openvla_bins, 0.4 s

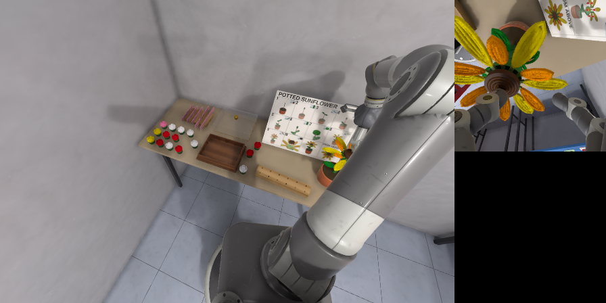R 554 -33 717, 21 77 61, 78 -50 36, 64, tips 0 -45 176, 30 119 162, 0 43 178, -30 121 161. Base. Camera 811, 0 -59 -81

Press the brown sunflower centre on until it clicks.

112 139 121 128 128 128 109 128 128 128 128 128 128 128 128 128 128 128 128 128 128 128
